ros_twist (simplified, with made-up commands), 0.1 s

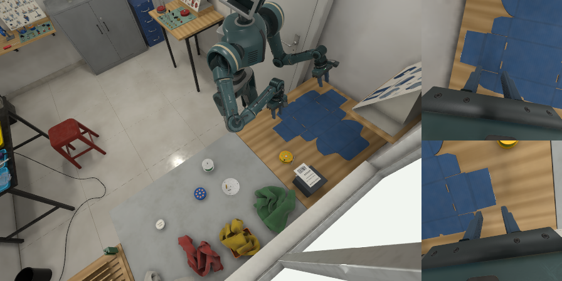R 361 -121 143, 24 -6 -97, -31 -95 -2, 40. L 469 257 150, 45 5 -89, -26 -95 -18, 42. Base. Camera 601 -867 1116, -40 33 -86, 77 63 -11

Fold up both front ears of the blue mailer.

right_twist: {linear: {x: -0.004, y: 0.066, z: -0.054}, angular: {x: -0.01, y: 0.05, z: 0.00}}
right_gripper: {position: 0.023}
left_twist: {linear: {x: -0.005, y: 0.030, z: -0.054}, angular: {x: 0.03, y: 0.16, z: -0.01}}
left_gripper: {position: 0.026}
cmd_vel: {linear: {x: 0.000, y: 0.000}, angular: {z: 0.00}}
